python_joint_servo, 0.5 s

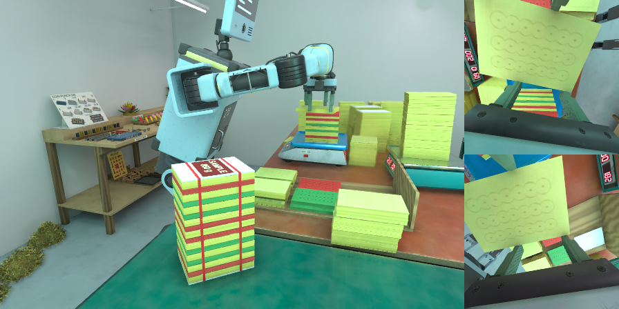R joints 121 11 -83 82 -82 101 2, 498 -14 310, 0 -3 -100, 94 -33 1, 76. L joints 127 30 -91 97 -77 96 -42, 489 124 309, 1 2 -100, -94 33 0, 75. Torso joints 448. Base. Camera 392 -1290 464, -20 94 -27, 98 21 -2
right.servo_j([2.116, 0.192, -1.454, 1.431, -1.437, 1.764, 0.027])
right.gripper.move(0.076)
left.servo_j([2.213, 0.521, -1.585, 1.689, -1.344, 1.676, -0.733])
left.gripper.move(0.075)
torso.move(0.448)
base.move(0.000, 0.000, 0.000)

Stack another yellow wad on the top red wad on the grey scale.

right.servo_j([2.116, 0.200, -1.449, 1.446, -1.433, 1.760, 0.035])
left.servo_j([2.215, 0.517, -1.581, 1.694, -1.339, 1.672, -0.722])
base.move(0.043, 0.059, 0.189)
